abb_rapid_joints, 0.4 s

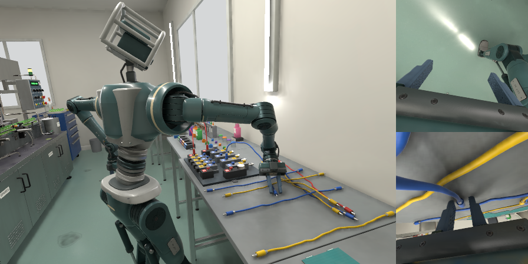R joints 81 42 -125 68 91 -95 -10, 390 -435 866, -56 -43 -71, 61 -80 0, 27. L joints 73 104 -147 127 -150 36 -127, 88 404 790, 0 -2 -100, 0 -100 2, 110. Torso joints 473. Base. Camera -429 -783 1332, 70 67 -22, 68 -73 -6
T_ROB_R: MoveAbsJ [81.4,42.1,-124.6,68.1,91.1,-94.5,-10.0], vmax, fine, tool0;
T_ROB_R: g_MoveTo 27.3;
T_ROB_L: MoveAbsJ [73.0,103.8,-146.7,126.7,-149.8,35.5,-127.0], vmax, fine, tool0;
T_ROB_L: g_MoveTo 110.0;
Set_torso [473.4];
Set_base [0.0,0.0,0.0];

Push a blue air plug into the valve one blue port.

T_ROB_R: MoveAbsJ [81.3,42.2,-124.6,68.1,91.1,-94.4,-10.1], vmax, fine, tool0;
T_ROB_R: g_MoveTo 0.3;
T_ROB_L: MoveAbsJ [72.9,103.9,-146.6,126.9,-149.8,35.6,-127.1], vmax, fine, tool0;
